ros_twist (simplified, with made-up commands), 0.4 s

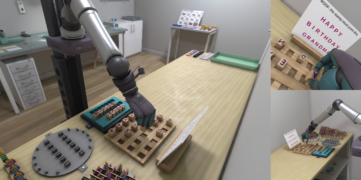R 754 -159 76, 0 0 -100, 100 3 0, 6, tips 15 31 124, 16 61 125, 6 44 67, -10 40 59, -21 39 54. Camera 1024 -537 503, -55 66 -51, 76 65 2

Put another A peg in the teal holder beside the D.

twist: {linear: {x: -0.051, y: 0.017, z: 0.027}, angular: {x: -0.01, y: 0.00, z: -0.72}}
gripper: {position: 0.000}
thumb: {thumb_x: 0.000, thumb_y: 0.000, thumb_z: 0.000}
index: {index_x: 0.000, index_y: 0.000, index_z: 0.000}
middle: {middle_x: 0.000, middle_y: 0.000, middle_z: -0.006}
ring: {ring_x: 0.000, ring_y: 0.001, ring_z: -0.002}
little: {little_x: -0.001, little_y: 0.001, little_z: -0.003}
